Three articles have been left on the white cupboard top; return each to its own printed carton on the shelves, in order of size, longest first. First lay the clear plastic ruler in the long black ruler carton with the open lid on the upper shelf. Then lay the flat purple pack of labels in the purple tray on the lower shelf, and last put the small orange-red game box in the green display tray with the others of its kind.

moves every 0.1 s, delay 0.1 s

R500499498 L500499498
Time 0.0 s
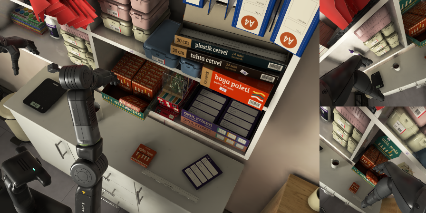C554 R447716421500600500541500591096t515488623i521606624m504606625r487607622l472604602e443732355 L372717457500600500459500409096t515512623i521394624m504394625r487393622l472396602e333732403

R498500499501501502500
R495502499502501506500
R489506501504503514500t500503501i500498501m500499500r500499500l500499501
R484510501506504522500t500508502i500496501m500498500r500497500l500498501
R477515502509505530500t500502500i500499500m500499500
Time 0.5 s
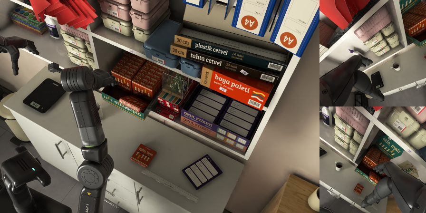C554 R442719422485599505544503590096t515491624i521603625m504605625r487605622l472603603e453734354 L372717457500600500459500409096t515512623i521394624m504394625r487393622l472396602e333732403

R472518501512505536500t500509502i500495501m500495500r500497500l500498501
R469521501513505540500t500499500i500499500m500496500r500498500
R468523500514503542500t500499500i500498500m500499500r500499500l500502499
R468524499515500542500t500498499m500500501r500497500l500499501
R468526498516498541500t500504501i500498501m500499500r500495500l500496502 L499499499
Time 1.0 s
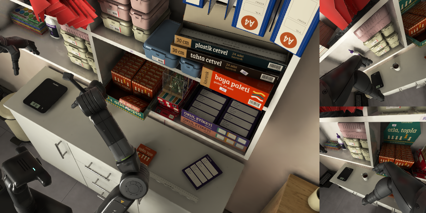C554 R426728424431568526545512589093t515493625i521600625m504602626r488602622l472603603e484751351 L372717457500600500459500409096t515512623i521394624m504394625r487393622l472396602e333732403

R471527497517496540500t500502500i500497500m500497500r500498500l501500500e550558489
R473529496517494541500t500503500m500496500r500498500l500498501e543560488
R477531494516491541500i500497500m500496500r500497500e537561487
R482532491515489540500t500503500i500497500m500496500r500496500e529563490
R489531488513487537500t500503500i500495500m500496500r500495500l500498501e522561491 Le498499500
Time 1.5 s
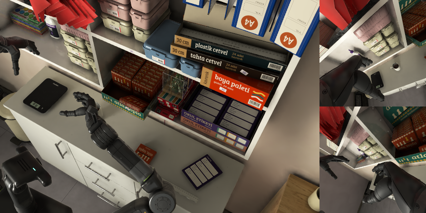C554 R413739422404504527527512596083t515498625i521596626m504597626r488596622l472599605e504779345 L372716457500600500459500409096t515512623i521394624m504394625r487393622l472396602e334732403

R494530485511486534500t500503500m500495500
R500527483509485532500t500503500i500499500m500499500r500495500l501496502
R505527481507483531500t500514501i500494501m500496500l501494503
R511527480505482531500t500503500i500496500m500496500r500497500l500498501
R520528479504481532500t500501500m500495500r500497500l500497501
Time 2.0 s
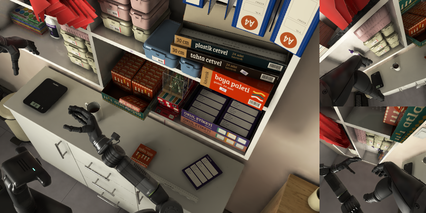C554 R414751413413452500497505600066t515508626i521588626m504591626r488590622l473593608e508811344 L372716457500600500459500409096t515512623i521394624m504394625r487393622l472396602e333732403

R527529475503479535500t500498499i500498500m500495500r500496500l500497501e494562480
R534529473503477536500i500496500m500495500r500495500e496545473
R537528472503477536500t500502500m500495500r500496500l500494501
R542528474504477536500t500503500i500497500m500495500r500496500l500493501
R544527476504477535500t500504500i500496500m500495500r500496500l500494500
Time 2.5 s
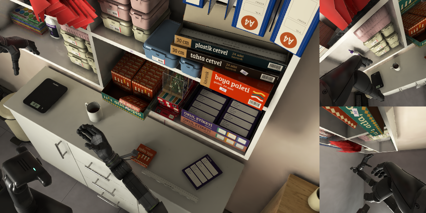C554 R432763399458413472463488592061t515507625i521584626m504584626r488584622l473586609e505834333 L372716457500600500459500409096t515512623i521394624m504394625r487393622l472396602e334732402

R547526479505477535500t500508500i500496500m500495500r500495500l500495500
R547526481507478534500t500504500i500496500m500496500r500496500l500496500
R548526485509479534500t500503500i500495500m500496500r500495500l500496500
R548527488510479533500t500503500i500495500m500496500r500496500l500496500
R548527491512479533500t500504500i500494500m500495500r500495500l500496500
